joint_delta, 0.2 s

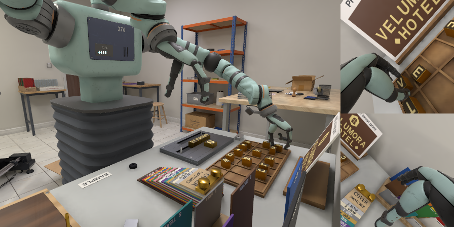R joints 100 52 -97 119 -147 82 -104, 467 -86 250, 0 0 -100, 100 0 0, 81, tips 13 -10 103, 18 89 104, 3 90 105. L joints 51 55 -70 69 63 -37 49, 584 344 32, 0 0 -100, -100 4 0, 18, tips 13 -18 104, 12 -61 105, 5 -36 62. Torso joints 321. Base. Camera 713 -421 303, -64 74 -22, 76 65 0

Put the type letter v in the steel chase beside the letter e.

L500500500500500500500493t500495500i500504500m500500500
